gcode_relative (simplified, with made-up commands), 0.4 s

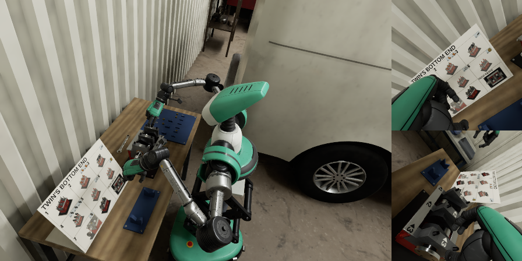R 476 -119 215, 26 0 -97, 3 100 1, 37, tips 15 21 124, 23 73 126, 7 73 125, -10 40 60, -22 40 54. L 380 340 282, 0 1 -100, -100 1 0, 22, tips 15 -21 124, 15 -73 125, 6 -43 74, -10 -40 66, -21 -39 60. Base. Camera 96 935 1112, 9 -77 -63, -96 -23 14

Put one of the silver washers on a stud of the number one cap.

T1 G91 G1 X0.3 Y-0.1 Z5.4 A0.0 B0.0 C0.0 S38.1
T1 M100 (ring) 0.0 -0.1 1.4
T1 M100 (little) -0.4 -1.0 3.4
